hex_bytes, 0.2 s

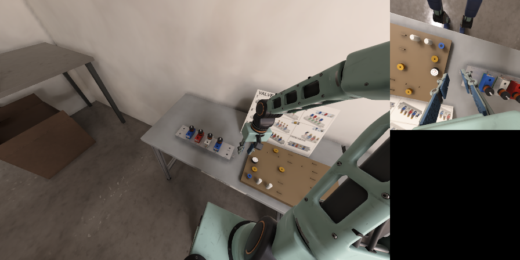R 254 574 342, 0 100 0, -100 0 -3, 37. Base. Head 24 50. Camera 694, 0 77 64, 100 0 0

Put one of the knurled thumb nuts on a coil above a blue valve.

95D6498B78077ED756BBA800800800800800
